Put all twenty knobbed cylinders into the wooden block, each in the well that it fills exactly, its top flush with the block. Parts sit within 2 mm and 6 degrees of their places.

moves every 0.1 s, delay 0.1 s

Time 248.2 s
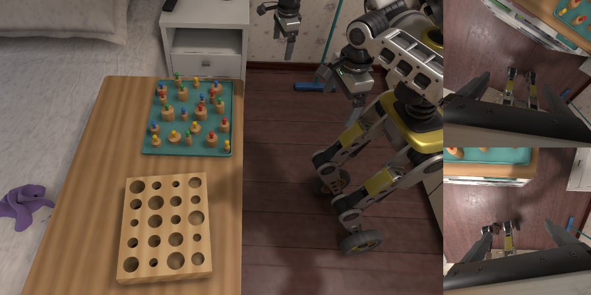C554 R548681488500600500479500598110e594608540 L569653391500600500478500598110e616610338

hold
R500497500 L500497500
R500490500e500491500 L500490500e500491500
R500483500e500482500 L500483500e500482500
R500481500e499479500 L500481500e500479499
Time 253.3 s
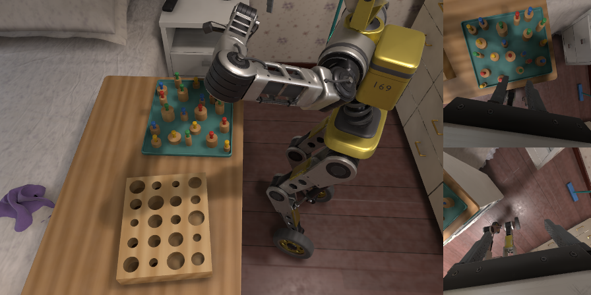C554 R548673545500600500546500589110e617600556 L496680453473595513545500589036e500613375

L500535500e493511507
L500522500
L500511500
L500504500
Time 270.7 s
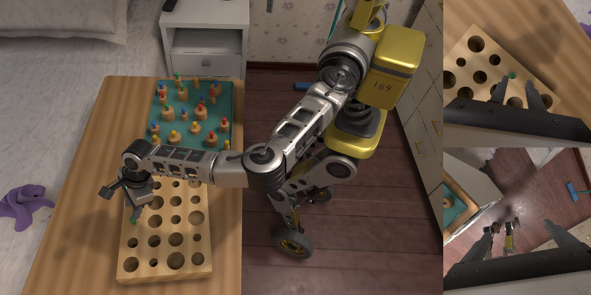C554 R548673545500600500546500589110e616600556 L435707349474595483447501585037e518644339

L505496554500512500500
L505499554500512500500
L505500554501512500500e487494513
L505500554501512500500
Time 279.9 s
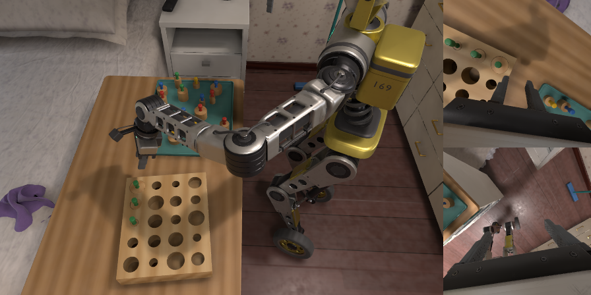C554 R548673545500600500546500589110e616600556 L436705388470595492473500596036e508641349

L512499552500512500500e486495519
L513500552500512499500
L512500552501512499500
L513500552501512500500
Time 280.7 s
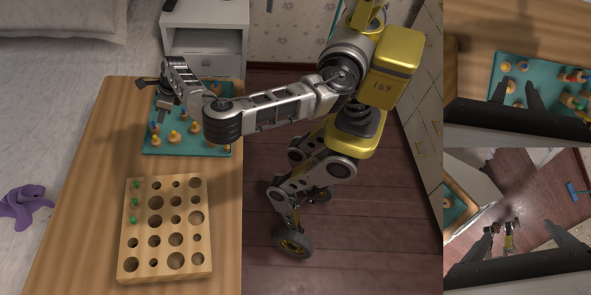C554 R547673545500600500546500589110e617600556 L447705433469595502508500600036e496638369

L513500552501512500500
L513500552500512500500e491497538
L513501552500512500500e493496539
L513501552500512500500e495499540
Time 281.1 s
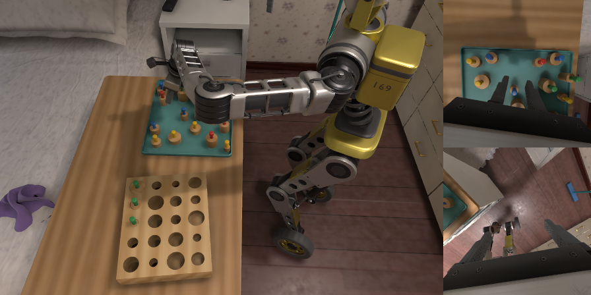C554 R547673545500600500546500589110e617600556 L452705455470595508525500597036e491638384

L512504547500511500500
L509507539500509500500
L506509526501506500500
L503508511
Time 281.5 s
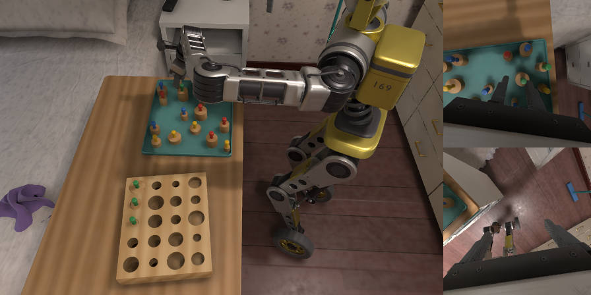C554 R548673545500600500546500589110e616600556 L457707475472595512540501592036e490639400

L500505502
hold
L500501500
hold
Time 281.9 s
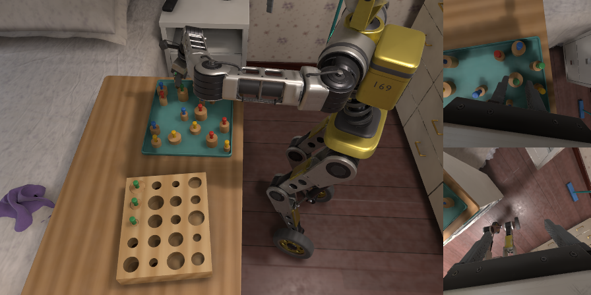C554 R548673545500600500546500589110e616600556 L458709478472595513542500591036e490640402

hold
hold
L501511499
L501521499
L501521499
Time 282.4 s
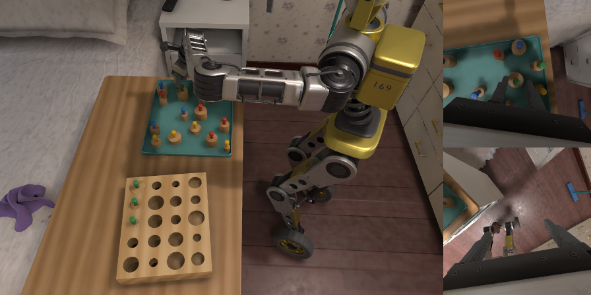C554 R548673545500600500546500589110e616600556 L458712477472595513542500591036e490641402

L500513500
hold
L500502501
hold
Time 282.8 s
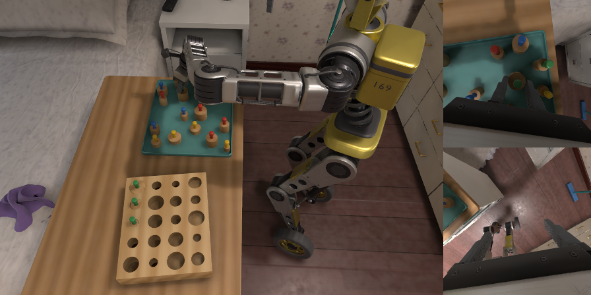C554 R548673545500600500546500589110e616600556 L458717477472595513542500591036e490644403

hold
L500500500500500500465
hold
hold
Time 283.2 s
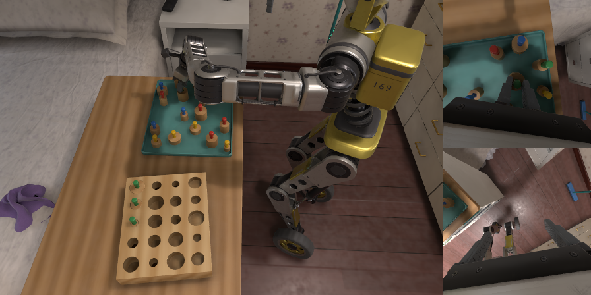C554 R548673545500600500546500589110e616600556 L458717477472595513542500591015e490644403

hold
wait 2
L500485500
L500470498
L499458490500498500500
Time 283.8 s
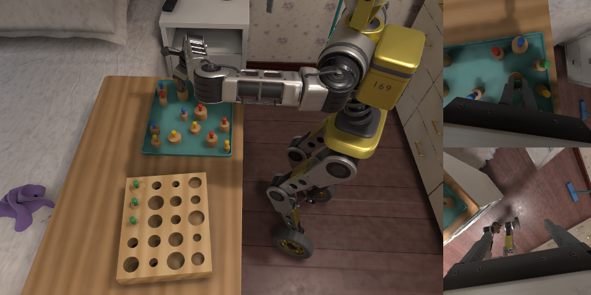C554 R547673545500600500546500589110e616600556 L458713477472595514542500591015e490643403

L497456478500495500500
L495463464500492500500
L494474454500490500500
L493484448500489499500
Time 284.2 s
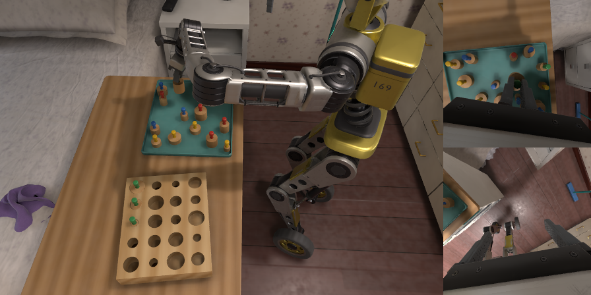C554 R548673545500600500546500589110e616600556 L457697466470595511534500594015e490635393

L492490446499488499500
L492496444499488500500e512496459
L492499444499488500500
L493500444500488500500
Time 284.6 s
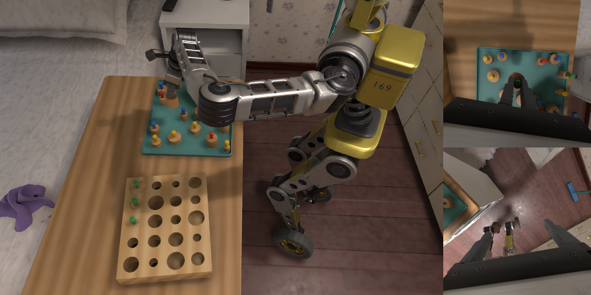C554 R547673545500600500546500589110e616600556 L454693443469595506518500598015e494633375

L493500444500488500500
L492500444500488500500
L492500444499488500500
L493500444499488500500
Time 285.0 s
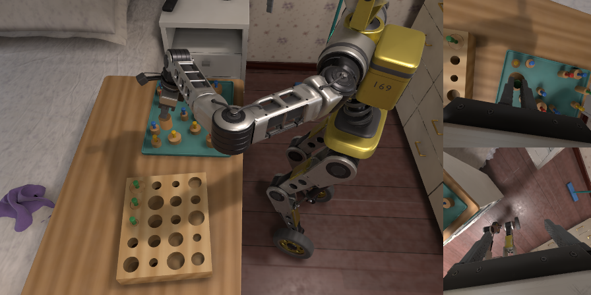C554 R548673545500600500546500589110e616600556 L450693419469595501500499600015e502635358

L493500444500488500500
L493500444500488500500
L493500444500488500500
L493500444500487500500
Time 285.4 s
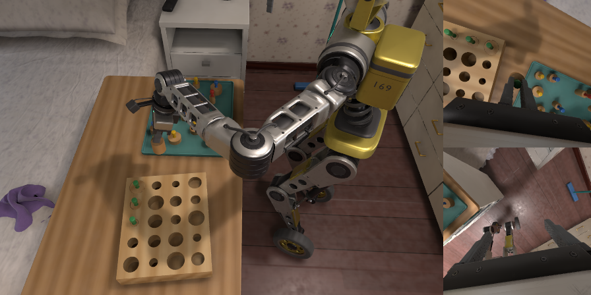C554 R548673545500600500546500589110e617600556 L447693395469595495483500598015e511639346

L493500444499488500500
L493500444499488500500
L493500444500488500500
L493500444500488500500
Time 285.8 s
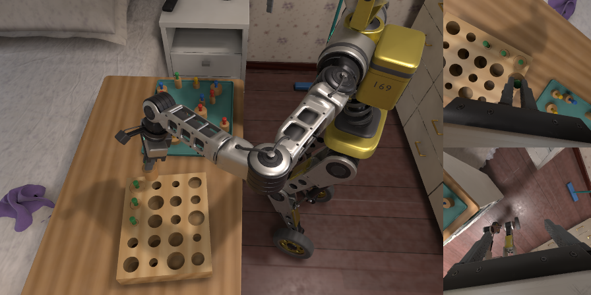C554 R547673545500600500546500589110e617600556 L444693371471595490465500594015e519642338

L493500444499488500500
L493499445499488500500
L494500445500488500500
L494501445500488500500
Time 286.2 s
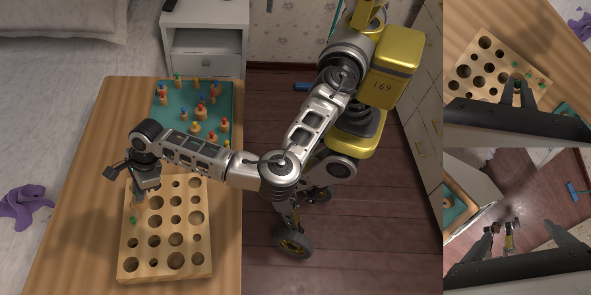C554 R547673545500600500546500589110e616600556 L441693348474595485449500586015e524644335

L493501444500488500500
L493503445499488501500
L494507447499488501500
L495514458499491500500
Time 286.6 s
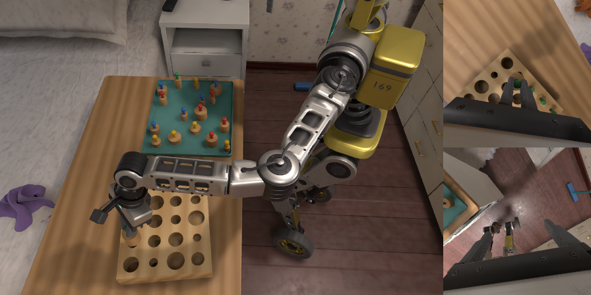C554 R547673545500600500546500589110e616600556 L438695324477595480435500576015e524644335

L496520472499494500500
L497517487499497501500
L499510496
L499504500500500500500
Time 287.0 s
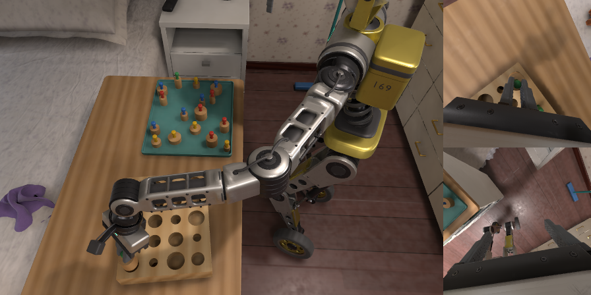C554 R547673545500600500546500589110e616600556 L437701313478595478429500570015e520644338

hold
hold
hold
L500504501
L500508502
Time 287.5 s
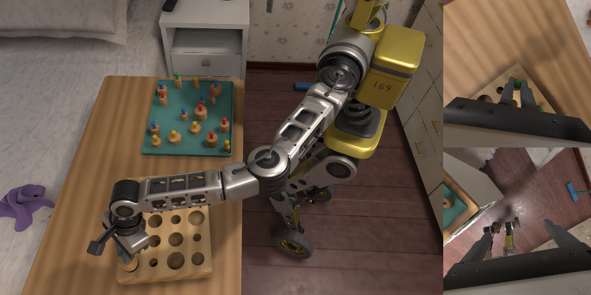C554 R548673545500600500546500589110e616600556 L437702313478595478429500570015e520644338

L499510502
L499510501
L500515500
L500520500
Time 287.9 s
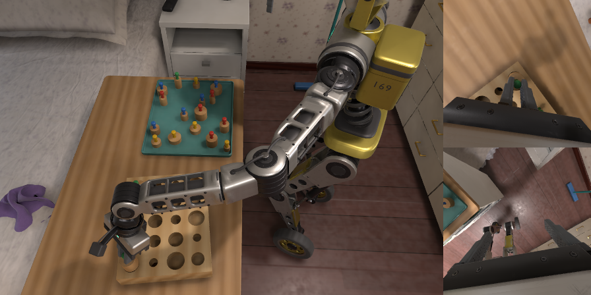C554 R548673545500600500546500589110e616600556 L437706314478595478429500570015e519645339

L500521500
L500518500
L500512500
L500507500
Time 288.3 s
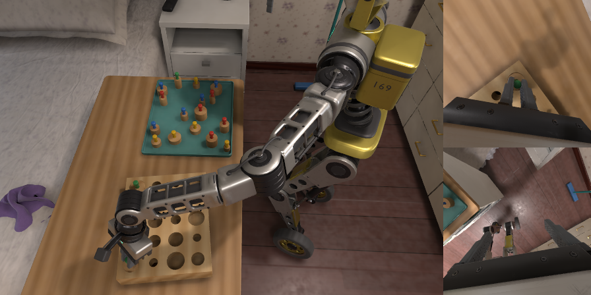C554 R547673545500600500546500589110e616600556 L437714314478595478429500570015e518646340

L500503500
hold
L500501500
hold
L500501500500500500522
hold
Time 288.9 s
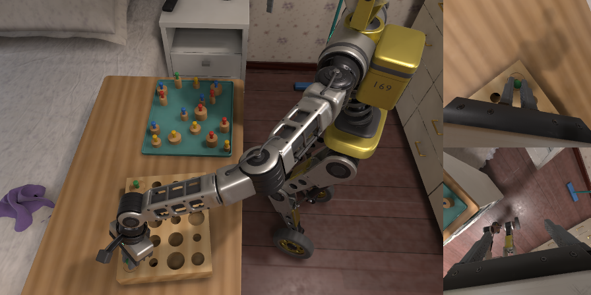C554 R548673545500600500546500589110e616600556 L437716314478595478429500570015e517647340

hold
hold
L500497501
L500485503
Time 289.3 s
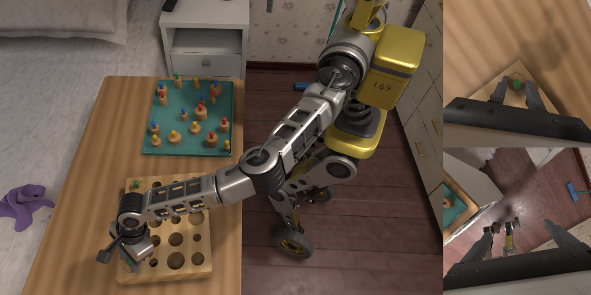C554 R548673545500600500546500589110e616600556 L437716314478595478429500570037e517647340

L501474508500501500500
L502474525500505500500
L503482544500510500500
L504490555500512500500
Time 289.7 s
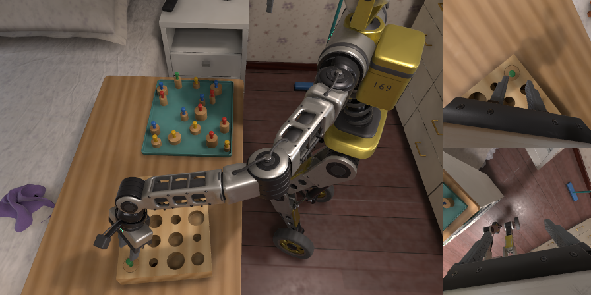C554 R548673545500600500546500589110e616600556 L437707322477595479433500574037e520645337

L504495557500512500500
L504498558501511500500
L504500558501511499500
L505501558500512499500
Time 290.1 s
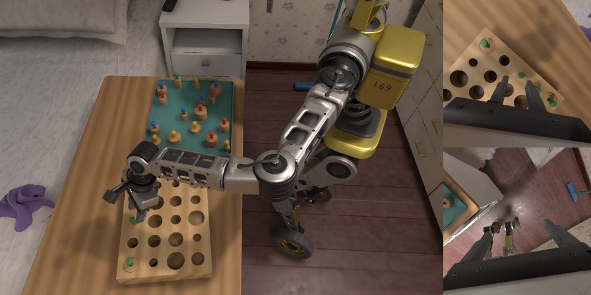C554 R548673545500600500546500589110e616600556 L439705346473595483446500584037e523645336

L504501558500512500500
L504500558500512500500
Re500500500 L504500557501512500500e485496512
L505500557501512500500
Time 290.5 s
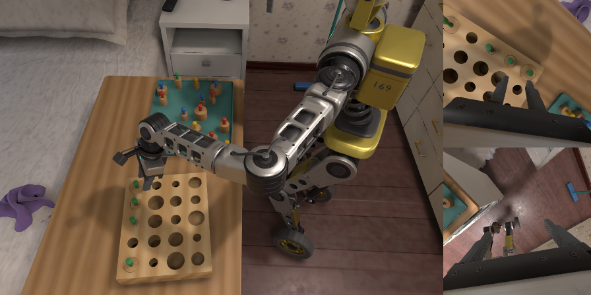C554 R548673545500600500546500589110e616600556 L441705370471595488462500593037e519645339

L504499558500512500500
L505501558500512499500
L505501558500512499500
L505500558501512500500
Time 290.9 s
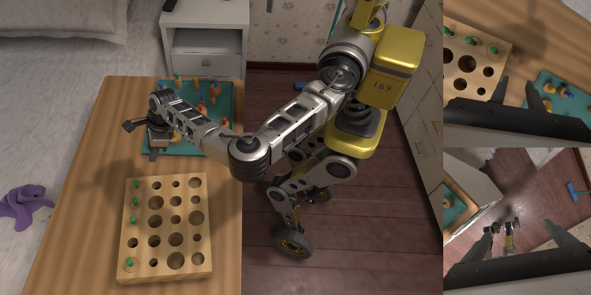C554 R547673545500600500546500589110e616600556 L443705395470595493479500598037e511643346

L505500558501512500500
L505500557500512500500e478496532
L504500557500512500500e479494534
L504499558501512500500
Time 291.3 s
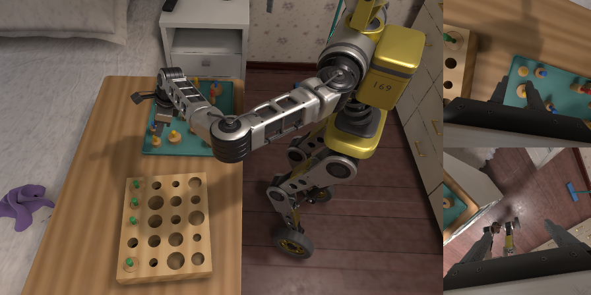C554 R547673545500600500546500589110e616600556 L445705419469595498497501600037e501643358

L505500558501512500500
L505500557500512500500
L505500557500512500500
L505500558500512500500
